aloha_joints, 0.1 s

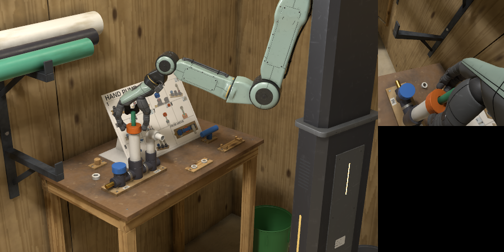R joints -41 6 103 2 -72 -4, 468 372 995, 0 -1 -100, 71 71 0, 55, tips 19 19 149, 30 93 150, 8 93 150, -14 48 79. Torso joints 835. Base. Camera -1163 1301 1801, 75 -53 -40, -58 -81 0
[-0.715, 0.108, 1.795, 0.040, -1.261, -0.075, 0.48, 0.019, 0.019, 0.149, 0.030, 0.093, 0.150, 0.008, 0.093, 0.150, -0.014, 0.048, 0.079, 0.835, 0.000, 0.000, 0.000]

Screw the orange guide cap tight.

[-0.638, 0.141, 1.752, 0.258, -1.303, -0.413, 0.48, 0.019, 0.019, 0.149, 0.030, 0.093, 0.150, 0.008, 0.093, 0.150, -0.014, 0.048, 0.079, 0.835, 0.000, 0.000, 0.000]
